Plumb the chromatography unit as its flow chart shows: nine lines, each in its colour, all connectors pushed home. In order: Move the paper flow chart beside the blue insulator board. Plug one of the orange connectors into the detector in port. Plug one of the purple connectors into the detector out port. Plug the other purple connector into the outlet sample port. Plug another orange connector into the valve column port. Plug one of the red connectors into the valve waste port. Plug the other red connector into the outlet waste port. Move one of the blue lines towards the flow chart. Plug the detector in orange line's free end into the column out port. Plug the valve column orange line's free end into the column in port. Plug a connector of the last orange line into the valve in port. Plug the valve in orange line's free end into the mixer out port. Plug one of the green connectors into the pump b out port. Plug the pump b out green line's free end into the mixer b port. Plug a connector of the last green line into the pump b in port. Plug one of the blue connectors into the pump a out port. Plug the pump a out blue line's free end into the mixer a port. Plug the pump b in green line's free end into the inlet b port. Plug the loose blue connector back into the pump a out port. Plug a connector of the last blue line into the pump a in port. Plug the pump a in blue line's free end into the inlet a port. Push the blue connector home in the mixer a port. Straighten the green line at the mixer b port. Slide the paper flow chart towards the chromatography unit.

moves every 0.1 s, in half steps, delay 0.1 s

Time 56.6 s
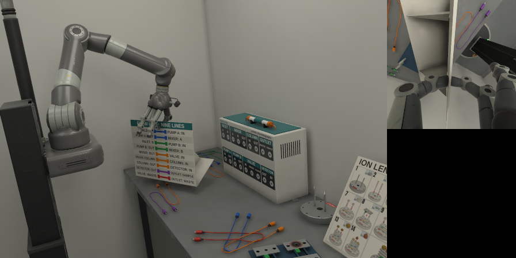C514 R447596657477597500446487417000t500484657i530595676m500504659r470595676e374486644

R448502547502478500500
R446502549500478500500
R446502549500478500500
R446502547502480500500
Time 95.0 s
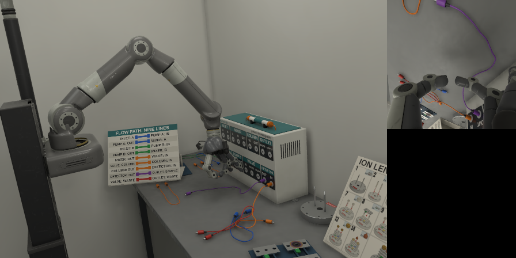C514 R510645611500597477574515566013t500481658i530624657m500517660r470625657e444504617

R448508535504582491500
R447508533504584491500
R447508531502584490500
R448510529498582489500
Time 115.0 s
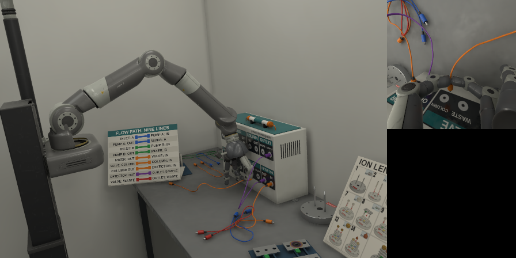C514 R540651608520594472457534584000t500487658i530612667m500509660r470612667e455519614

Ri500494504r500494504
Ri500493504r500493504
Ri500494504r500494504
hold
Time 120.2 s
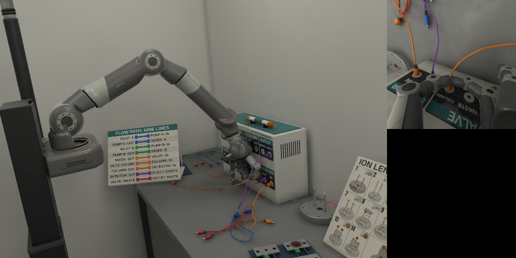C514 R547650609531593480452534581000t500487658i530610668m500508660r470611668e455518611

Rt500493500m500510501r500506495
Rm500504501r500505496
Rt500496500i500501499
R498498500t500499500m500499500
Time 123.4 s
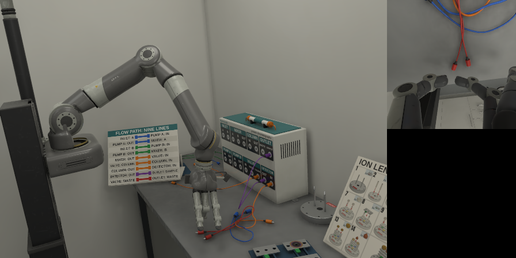C514 R491654543483598492518495402013t500481658i530625657m500517660r470623658e457517604

R503520493498510498500
R500512498
R498506500
hold
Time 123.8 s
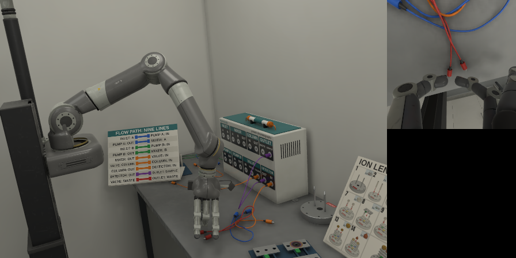C514 R492659541483598492506493400013t500481658i530625657m500517660r470623658e460523603

R500500500
hold
R500502500
R502506498500504500500
R506512499500506500500
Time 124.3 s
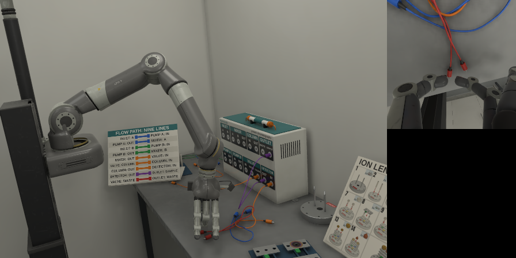C514 R492659541483598492506493400013t500481658i530625657m500517660r470623658e460523603

R506522499500508500500
R506530499500508500500
R504534499
R502530500
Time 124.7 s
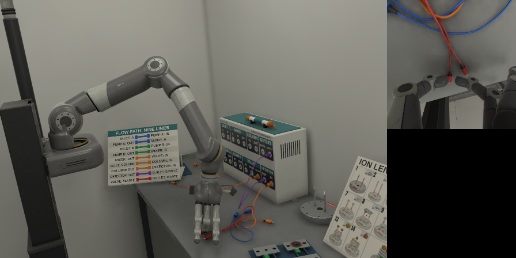C514 R493664541482598493501493400013t500481658i530625657m500517660r470623658e462528602

R500524502
R500516500
hold
Rt500505500m500498502
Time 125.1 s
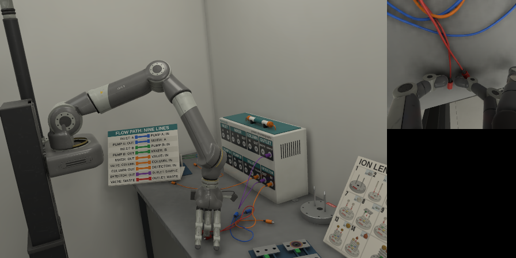C514 R494668540483598493500493400012t500481658i530625657m500516658r470623658e463531601

R500510502502500500500
Rt500505500m500498502
Rt500504500m500498502
Rt500504500m500497502
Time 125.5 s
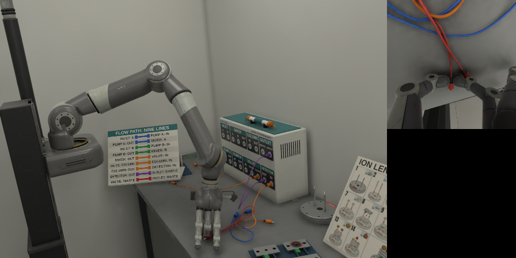C514 R494668540483598492500492400005t500485658i530625657m500513659r470623658e463531602

Rt500504500
Rt500504500m500497501
Rt500499500m500501501
Rt500502498i500498502m500496498r500500499
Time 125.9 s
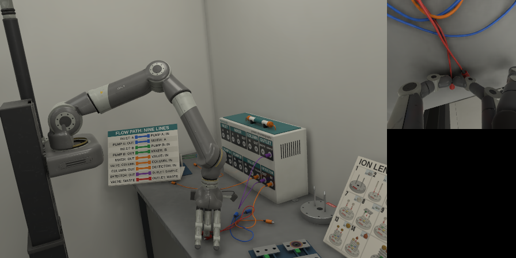C514 R494668540483598492500492400000t500488659i530625657m500512660r470623658e463531602

R500510502t500504496i500493506m500492496r500497503
Rt500507496m500489495r500493506
Ri500492506r500492506
Ri500492506r500491506
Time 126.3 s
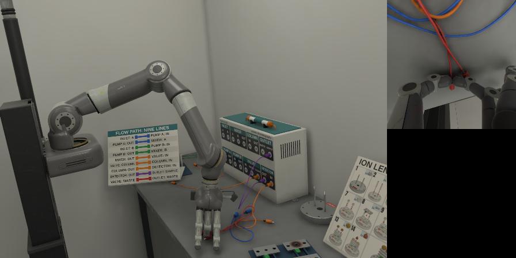C514 R494668540483598492500492400000t500488658i530619662m500512659r470619662e463531602

Rt500507495i500492506r500493505
Ri500492505r500492505
Rt500506496i500492505r500492505
Ri500492505
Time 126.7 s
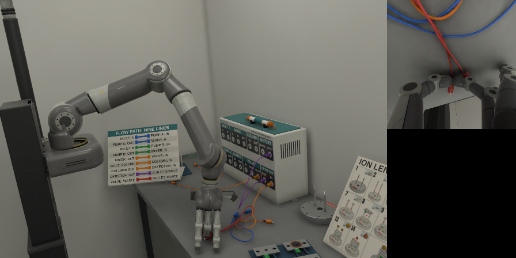C514 R494668540483598492500492400000t500490657i530610668m500511659r470609669e463531602

Ri500492505r500495503
R499504506
R499496506e500500500
R494480509504492501500
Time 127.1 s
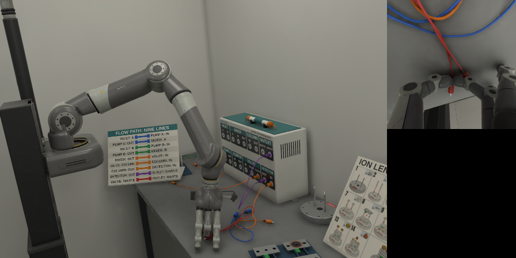C514 R494668540483598492500491400000t500490657i530606671m500511659r470602674e463531602

R486460518506480501500
R477446532508460500500t500505497i500497501r500499500
R463444552508436500500t500506497i500498501m500490495
R456448567510420502500i500498501m500489494r500498501
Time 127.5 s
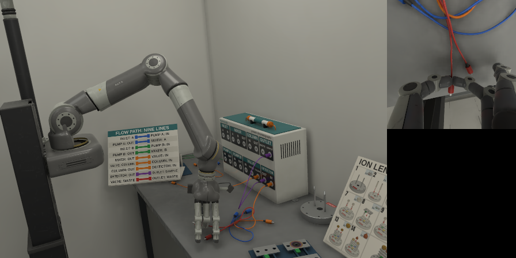C514 R491661544485599493516495401000t500490657i530600674m500511659r470601674e459522604

R455458575509416504500i500497501r500497501
R457468573509414506500i500498501
R460474572509414508500
R464478572509416508500t500507496i500498501r500497501
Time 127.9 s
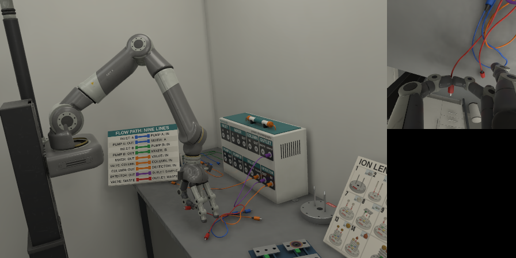C514 R481651560489599491573502431000t500490658i530597675m500510660r470597675e447502606

R468482571508416510500
R476482571506416511500
R488482571504416511500
R513486572502416511500
